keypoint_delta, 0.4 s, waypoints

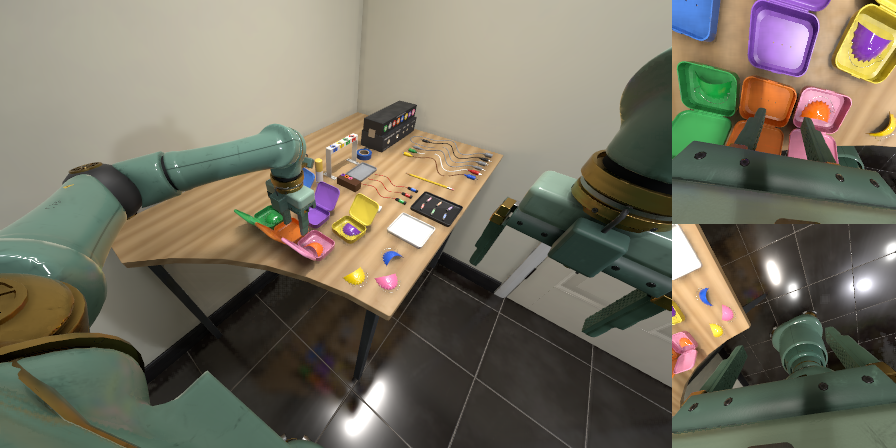R 226 242 145, 0 100 -1, 68 0 -74, 110. L -103 421 425, 0 100 0, 78 0 -63, 50. Camera 479, 0 70 71, 100 0 0

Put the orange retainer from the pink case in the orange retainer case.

R500500500 L536506468502500499501501498
